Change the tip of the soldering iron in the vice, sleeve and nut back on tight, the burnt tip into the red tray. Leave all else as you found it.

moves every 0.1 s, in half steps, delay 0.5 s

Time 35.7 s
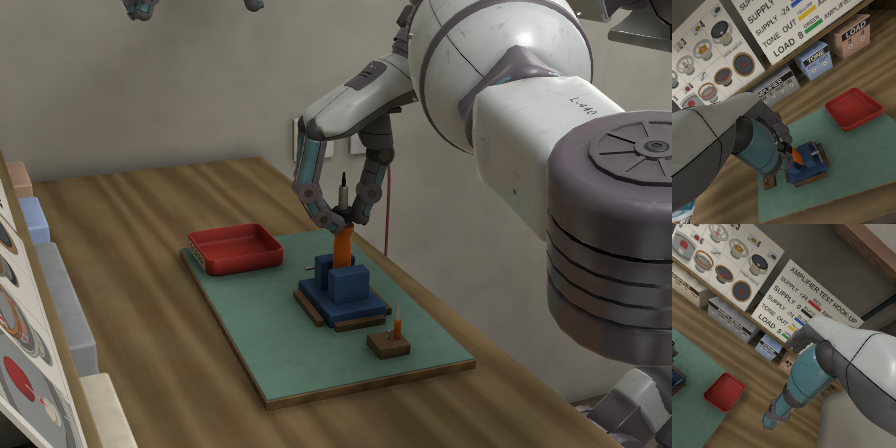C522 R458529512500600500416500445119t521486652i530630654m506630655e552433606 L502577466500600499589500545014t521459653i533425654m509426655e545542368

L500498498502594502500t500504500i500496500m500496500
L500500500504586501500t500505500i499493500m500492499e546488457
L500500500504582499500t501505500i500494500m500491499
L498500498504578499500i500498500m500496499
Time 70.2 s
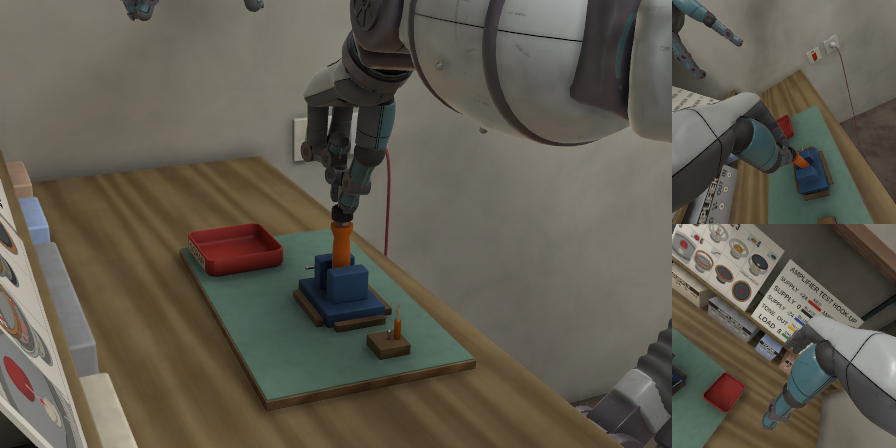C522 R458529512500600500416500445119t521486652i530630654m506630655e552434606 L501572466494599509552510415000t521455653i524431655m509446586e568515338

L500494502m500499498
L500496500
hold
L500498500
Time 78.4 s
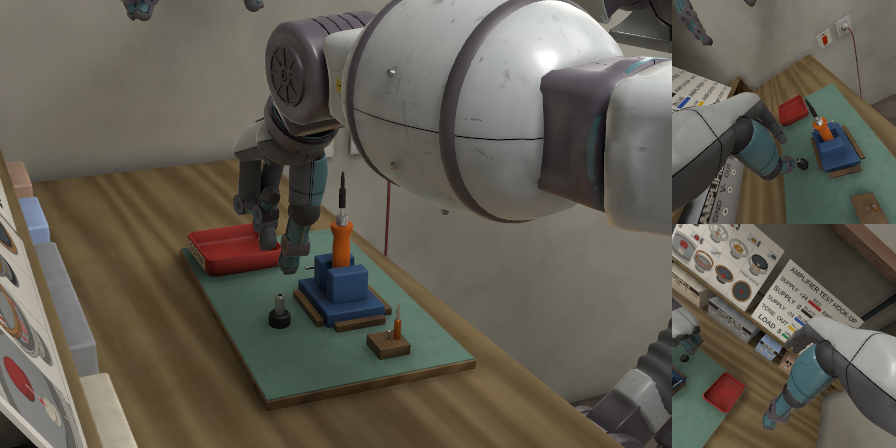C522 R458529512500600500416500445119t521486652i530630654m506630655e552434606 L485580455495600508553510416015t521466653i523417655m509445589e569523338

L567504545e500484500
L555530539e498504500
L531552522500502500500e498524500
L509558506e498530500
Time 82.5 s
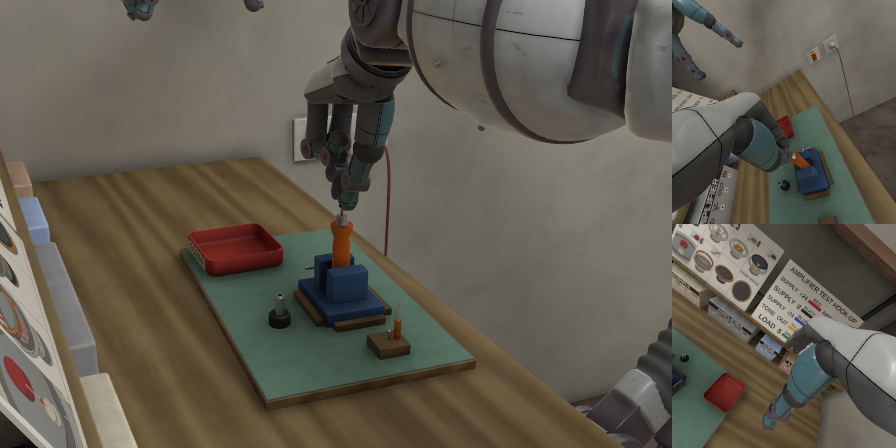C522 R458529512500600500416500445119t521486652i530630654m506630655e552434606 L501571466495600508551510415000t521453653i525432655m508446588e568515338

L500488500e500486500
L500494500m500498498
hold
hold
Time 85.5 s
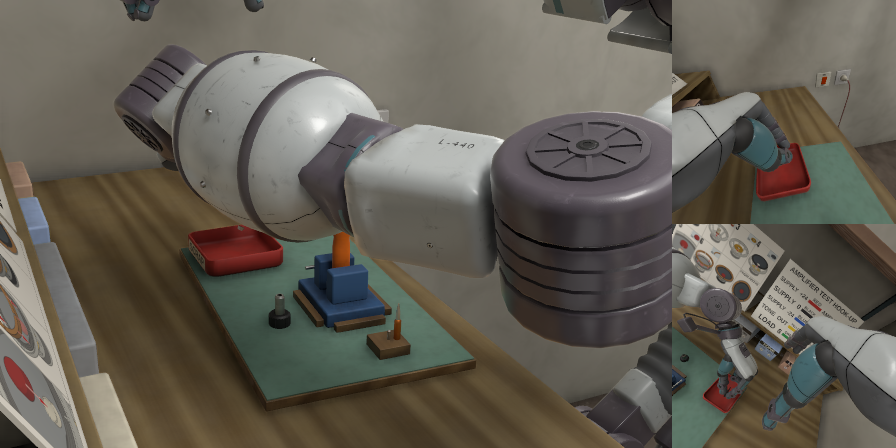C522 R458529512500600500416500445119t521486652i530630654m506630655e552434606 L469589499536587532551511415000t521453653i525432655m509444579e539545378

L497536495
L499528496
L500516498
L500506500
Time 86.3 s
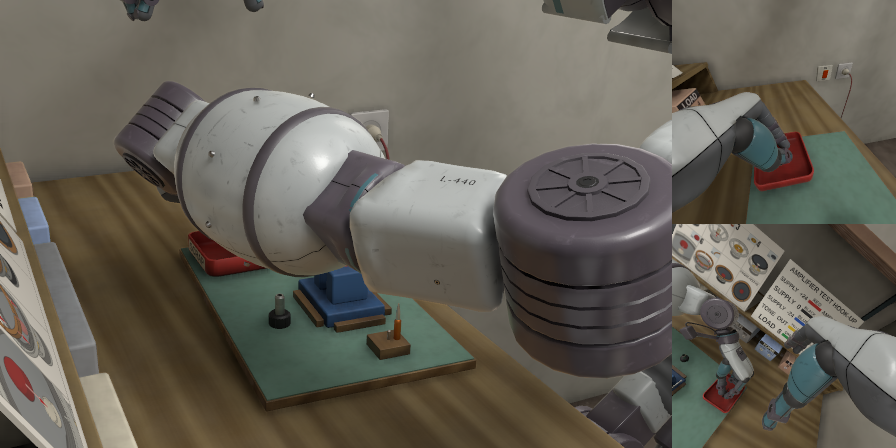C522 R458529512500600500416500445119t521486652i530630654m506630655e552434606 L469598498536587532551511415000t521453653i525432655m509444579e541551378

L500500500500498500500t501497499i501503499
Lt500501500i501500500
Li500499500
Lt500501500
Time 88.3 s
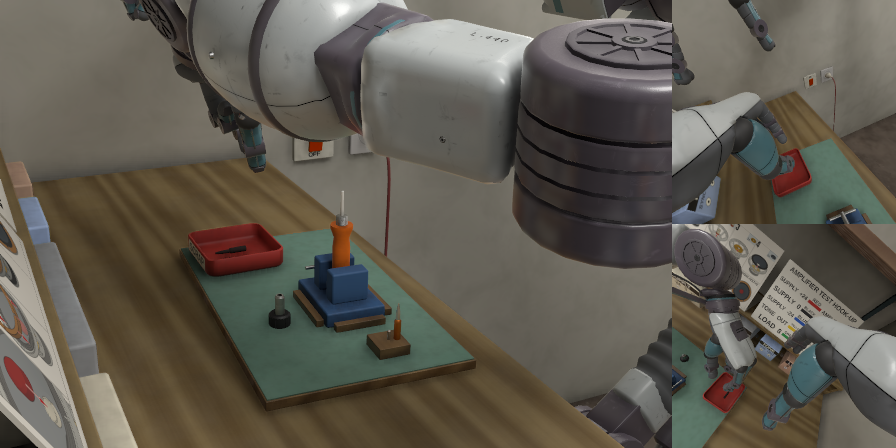C522 R458529512500600499416500445119t521486652i530630654m506630655e552434606 L475567491522596519536510407013t521466653i523417655m509447590e540529371

L572502415496516517500e581506428
L572504415497516517500e587508430
L572506415497516517500e594514433
L571514419497516517500e597520438
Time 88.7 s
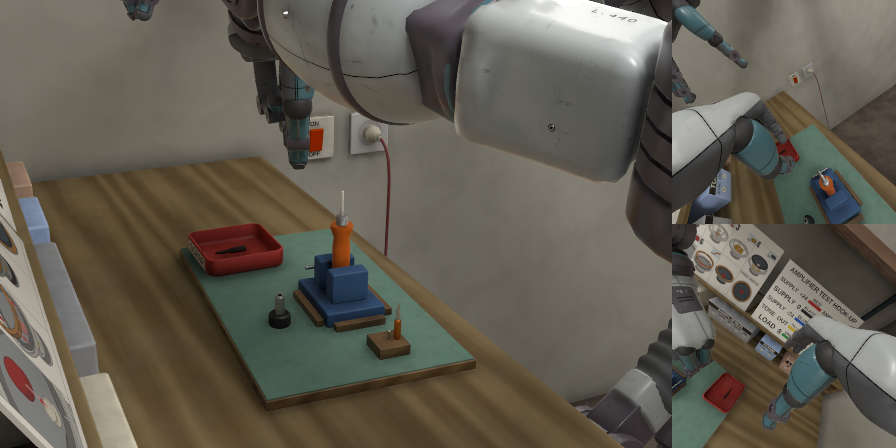C522 R458529512500600499416499445119t521486652i530630654m506630655e552434606 L489562474509599513523511403014t521466653i523418655m509446593e552525354

L558544435497516517500e588536453
L541574452499516516500e573548468
L523584475501514512500e550550483
L509576492500508508500
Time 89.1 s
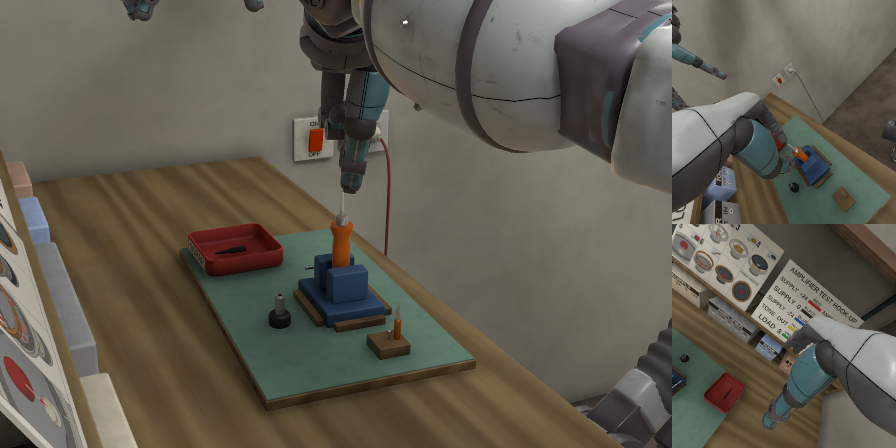C522 R458529512500600499416499445119t521486652i530630654m506630655e552434606 L504562456496599510510511401014t521466653i523418655m509446593e569526338

L500558500
L500542500
L500524500500500500500
L500512500
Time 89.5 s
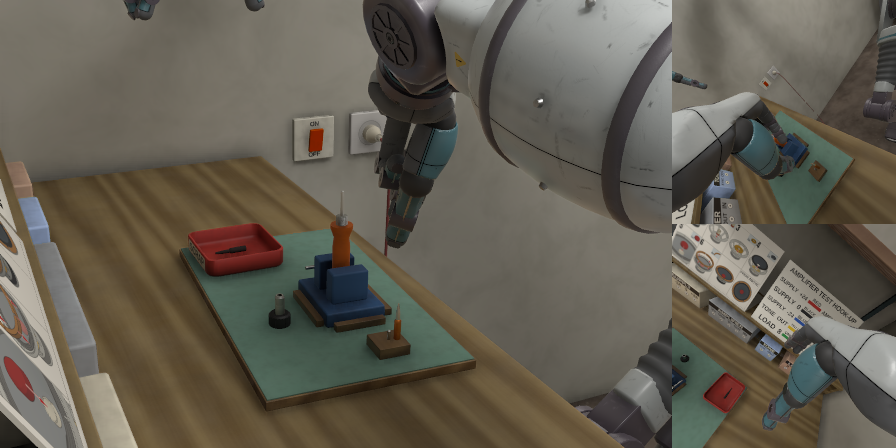C522 R458529512500600499416499445119t521486652i530630654m506630655e552434606 L515573444483598510497510401014t521466653i523418655m509446593e589533327

L500504500
hold
hold
L503510497
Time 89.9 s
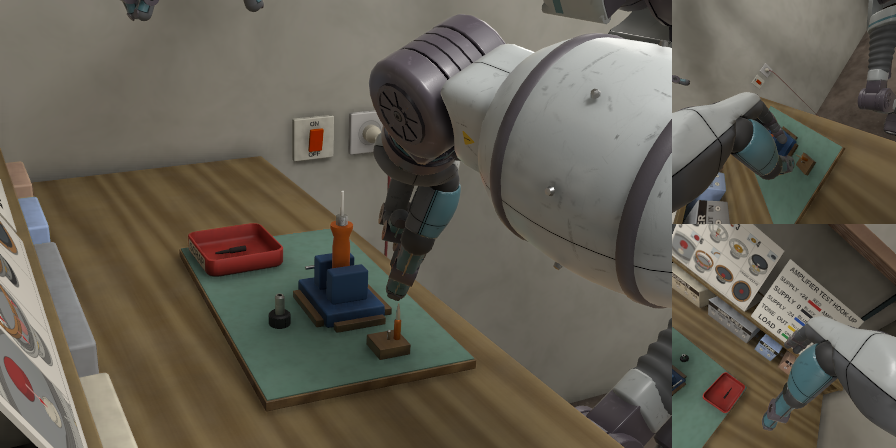C522 R458529512500600500416500445119t521486652i530630654m506630655e552434606 L515584443481598511494510401014t521466653i523418655m509446593e592541327

L505520493
L505536493
L503546497e509518502
L502544500e505514503
L500530500
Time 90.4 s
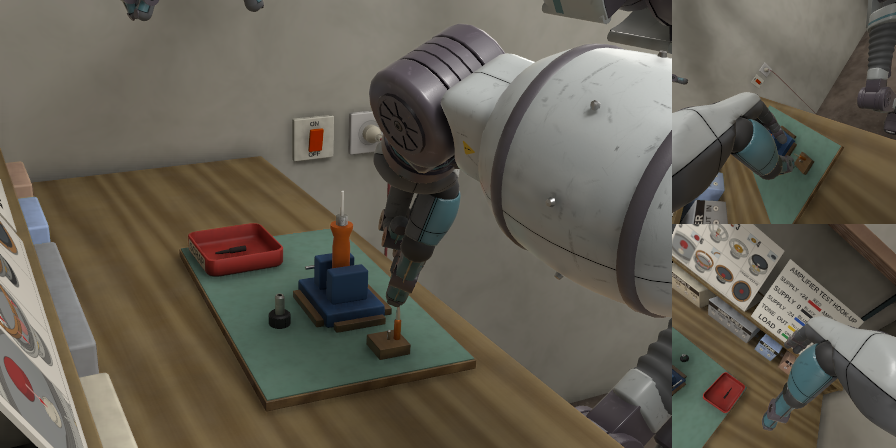C522 R458529512500600500416500445119t521486652i530630654m506630655e552434606 L515585443481598511494510401014t521466653i523418655m509446593e593542327

L500518500
L500510500
hold
hold
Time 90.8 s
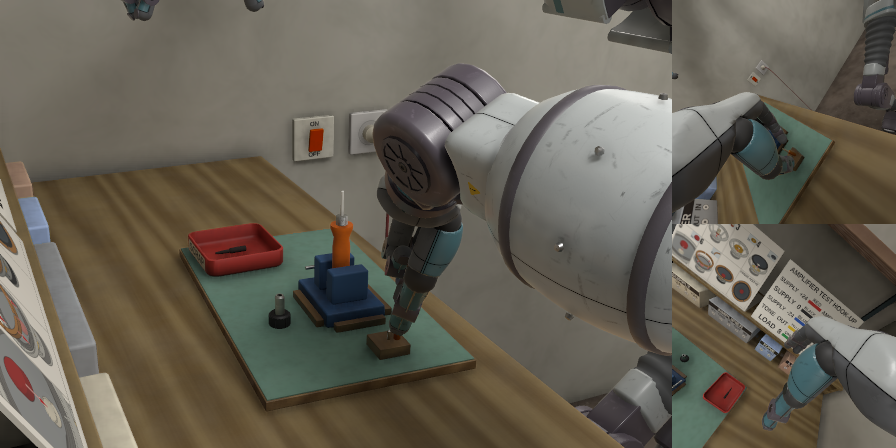C522 R458529512500600500416500445119t521486652i530630654m506630655e552434606 L516593442481598511494510401014t521466653i523418655m509446593e595545327

hold
hold
hold
hold
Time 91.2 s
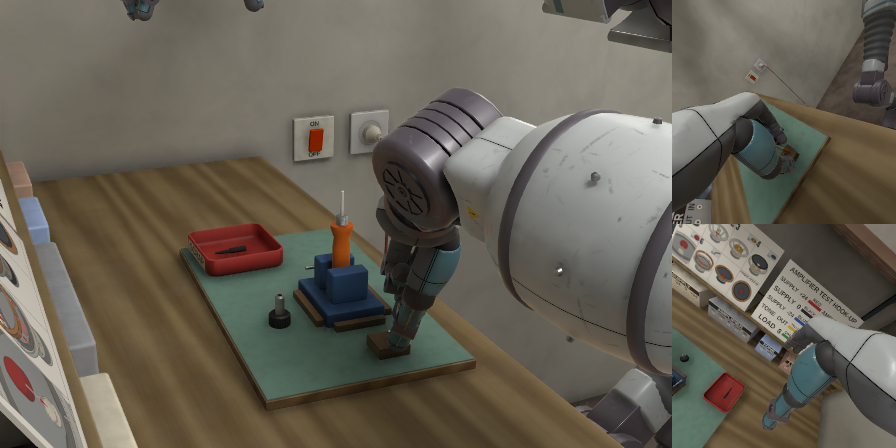C522 R458529512500600500416500445119t521486652i530630654m506630655e552433606 L516597442481598511494510401014t521466653i523418655m509446593e596547328

Lt500496500i500504500
L498500500t500497499i500504499m500500499
Lt501493499i501508498m500500497
Lt500498500i500503500m499500500
Lt500498501i500502501m500500501
Lt500498501i500502501
Lt500496500i501505500
Lt500495500i501506500
Lt500495500i501505500
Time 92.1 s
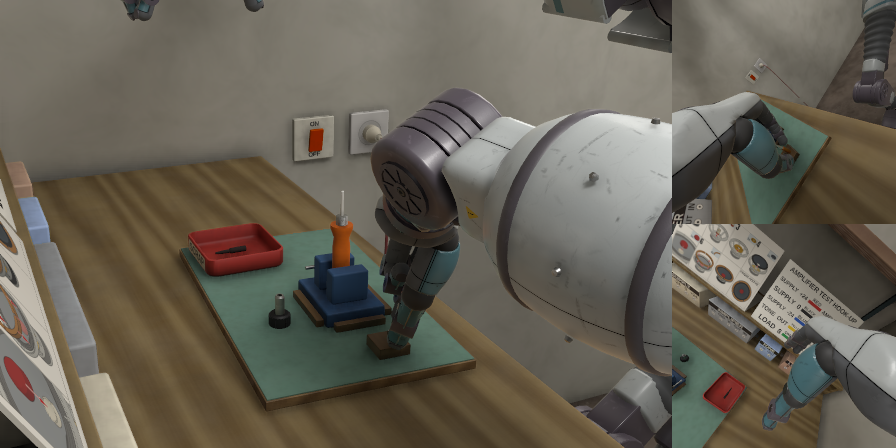C522 R458529512500600500416500445119t521486652i530630654m506630655e552433606 L516597442481598511494510401007t521462653i524423654m509446592e595547328

Lt500495500i501505500
Lt500495500i501506500
Lt500498499i500503499
Lt501494498i501507497m500500498
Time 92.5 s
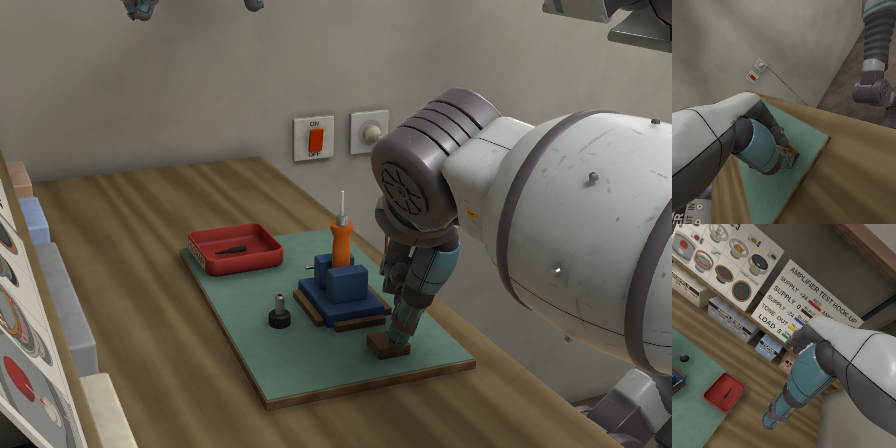C522 R458529512500600500416500445119t521486652i530630654m506630655e552433606 L516597442481598511494510401002t522459653i524426655m509446593e595547328

Lt501489496i501511495m500501496
Lt502488496i501505497
Lt502492497i500501498m500500496
Lt502495499i500501499m500500496
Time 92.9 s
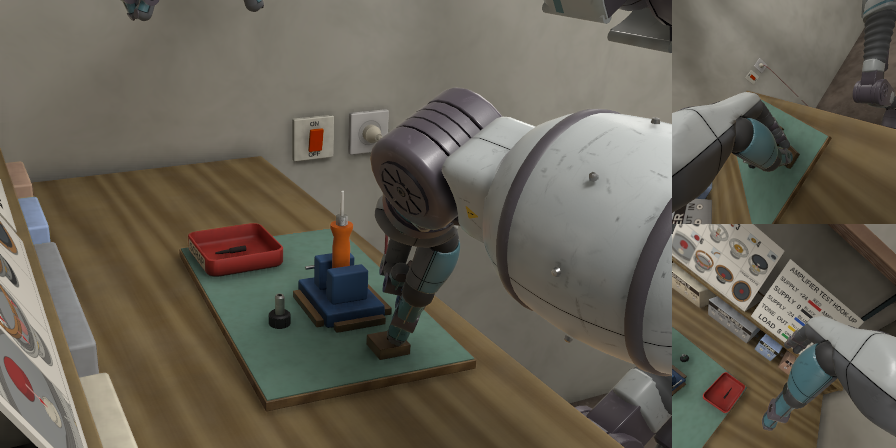C522 R458529512500600500416500445119t521486652i530630654m506630655e552433606 L516597442481598511494510401000t521454654i525431656m509446593e595547328

Lt502497500i500504499m500500496
Lm500500496
Lt502496499i501506498
hold
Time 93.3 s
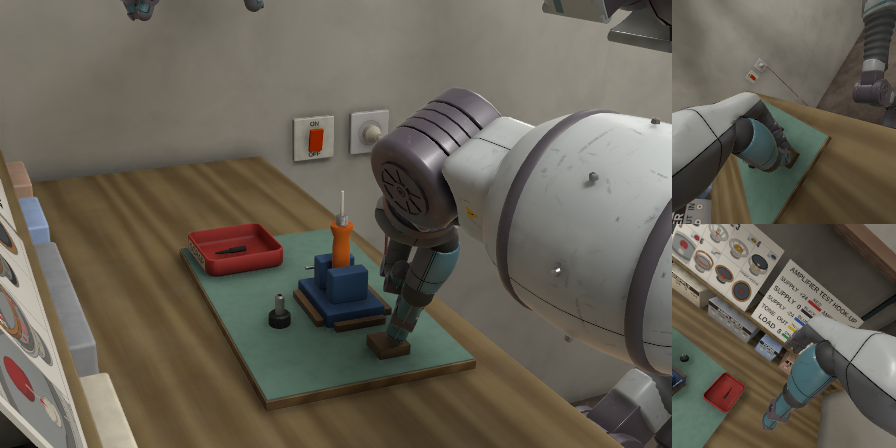C522 R458529512500600500416500445119t521486652i530630654m506630655e552433606 L516597442481598511494510401000t520453653i525434655m509446589e595547328

L500492502m500499499
L500482502
L500466500500498500500
L500450500500494500500
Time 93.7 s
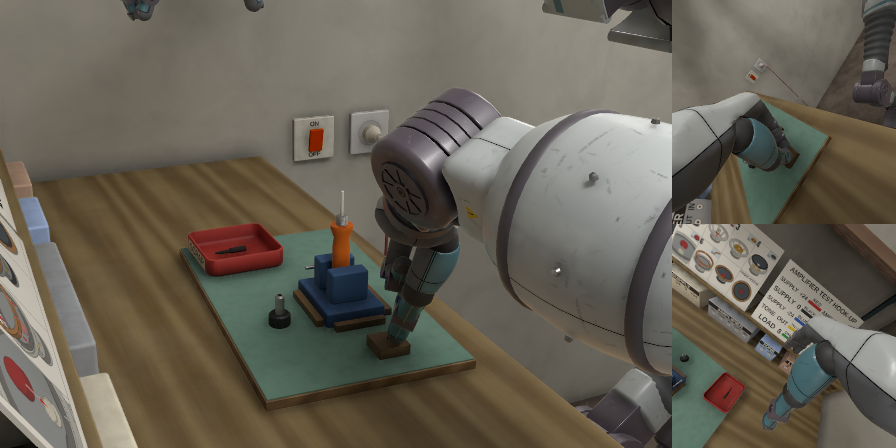C522 R458529512500600500416500445119t521486652i530630654m506630655e552433606 L516597442481598511494510401000t521453653i525432655m509446584e595547328

L500430500500486500500e499458488
L500414502500478500500e501444485
L499406504500474500500e499442488
L496408511500474500500e491442494
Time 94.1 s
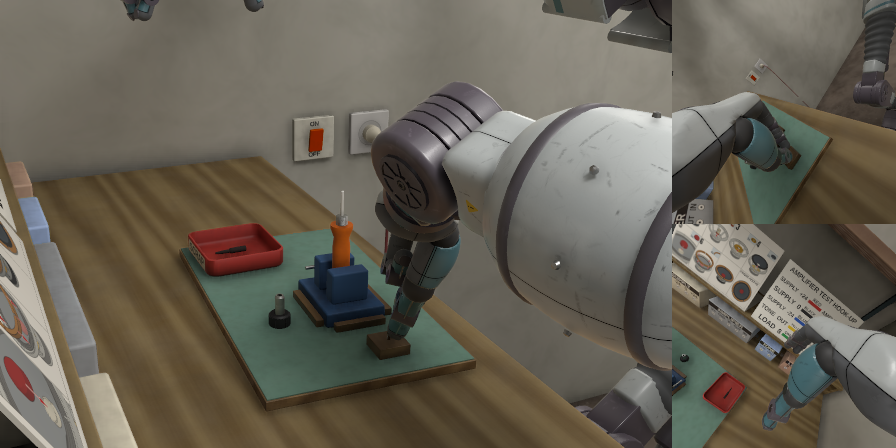C522 R458529512500600500416500445119t521486652i530630654m506630655e552433606 L516596443481598511494510401000t521453653i525433655m509446582e595546328

L486420530500474500500t502495498i501504499
L472434549502472500500
L461460566502472500500t502495499
L457482577500474500500t502495499i501506498m500500499
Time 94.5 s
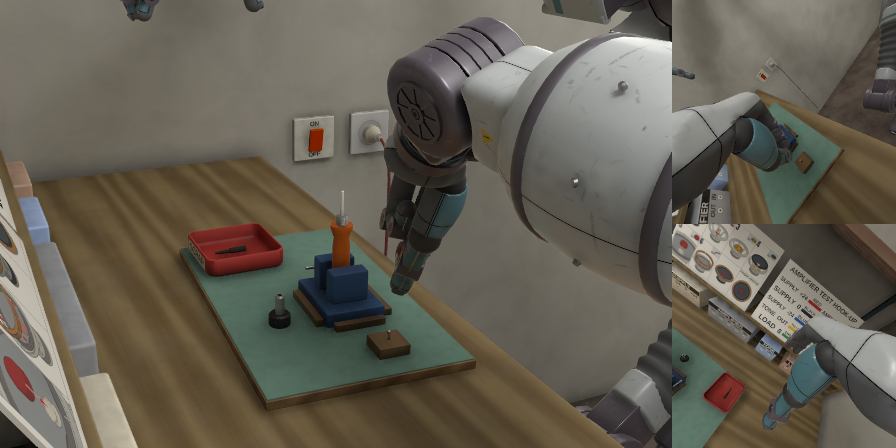C522 R458529512500600500416500445119t521486652i530630654m506630655e552434606 L516581443480598509504510401000t521453653i525433655m509445582e595538326

L458494572500474502500t502494499i501507498e422482545
L466500560500474502500t502492498i501508498m500499498
L476506542500476502500t502491497i501509497m500499498
L485510528500480502500t502490497i501510497
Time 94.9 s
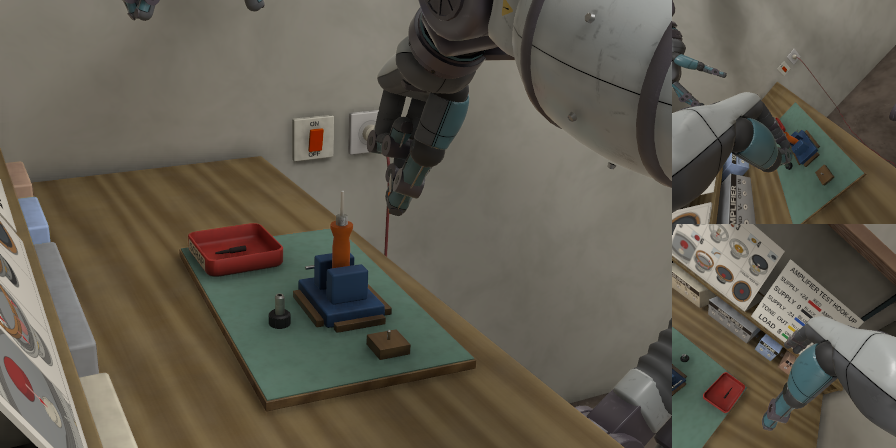C522 R458529512500600500416500445119t521486652i530630654m506630655e552433606 L513563448479598505524510404000t521453653i525432655m509445582e588527327

L493512514t502489497i501511496m500500499
L497510507t502491497i501509497m500500499
Lt502495498i501505498
Lt500498499m500500501
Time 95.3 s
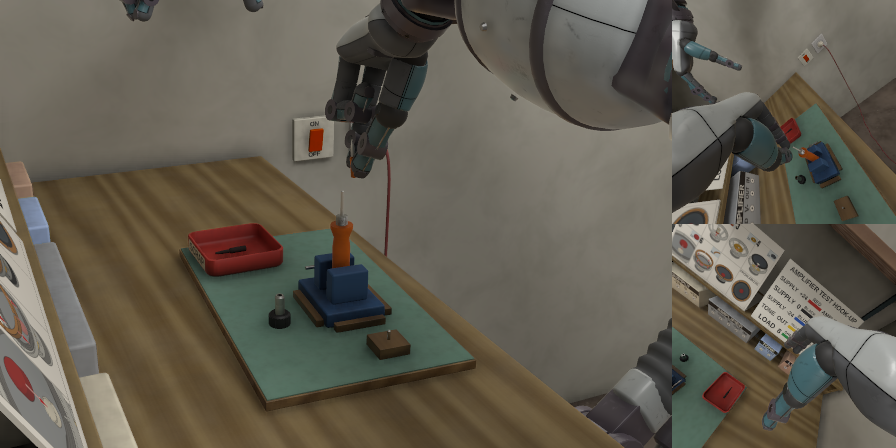C522 R458529512500600500416500445119t521486652i530630654m506630655e552433605 L504560463479598500543509410000t522452653i525433655m509445581e572522336

Lt500497499i501504499
Lt500494498i501506498
Lt501493498i501508497m500500499
Lt501492498i501509497
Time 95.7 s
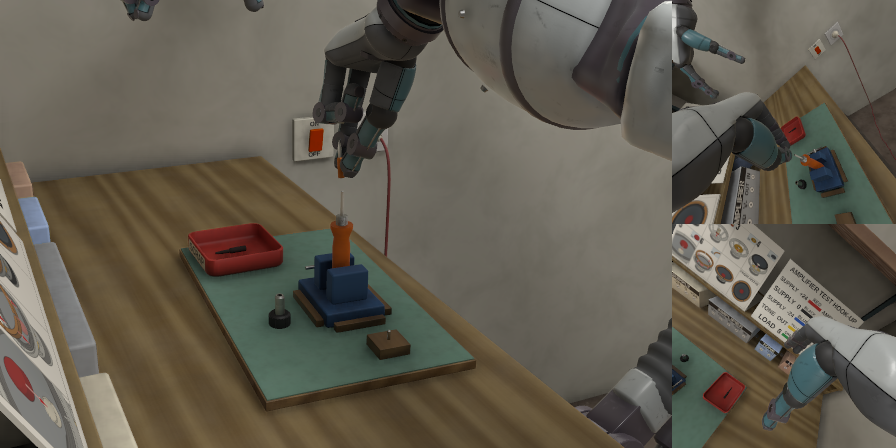C522 R458529512500600500416500445119t521486652i530630654m506630655e552433606 L502562467478598498551510415000t522449652i525437654m509444579e567524340

Lt502490497i502510496
hold
Lt501498499i501503499m500499497
Lt501500500i499500500m500500501
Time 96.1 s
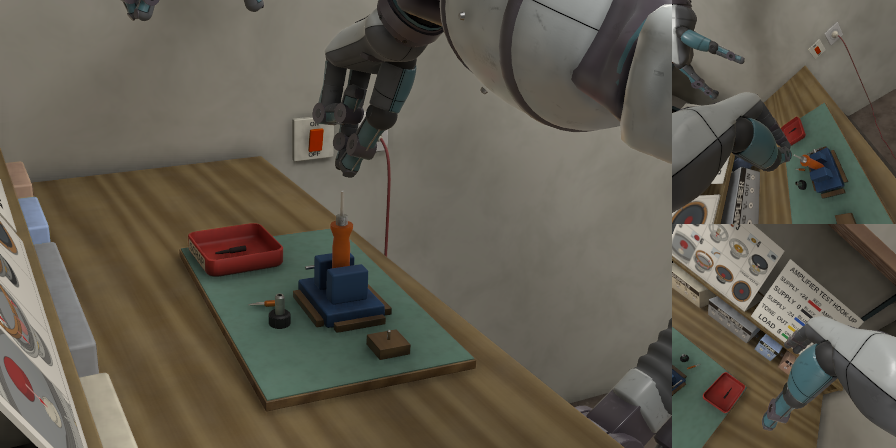C522 R458529512500600500416500445119t521486652i530630654m506630655e552434606 L502563467478598498551510414000t521450652i525435655m509444580e567524340

Li499500500m500501503
L493500495502500498500t500503500i499497500m500501506
L483500489503500495500t500510500i499489501m500501509
L469500478503500493500t500515500i498483500m500502510
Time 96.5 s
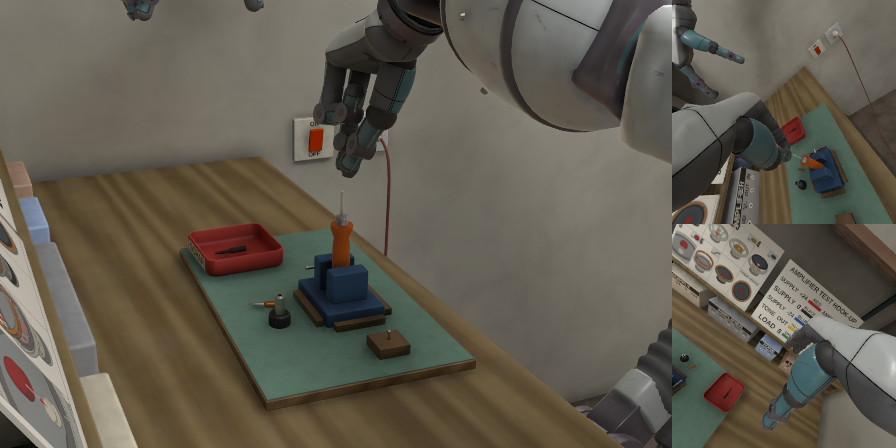C522 R458529512500600500416500445119t521486652i530630654m506630655e552434606 L502563467478598498551510414000t521450652i526435654m509444578e567524340

L457500470505500493500t500513500m500500509
L445508463505500493500i499492500m500500503
L438522458503500493500m500499502e505512497
L448546466503500495500e506526499
L467568478505500495500t500500501e506540501
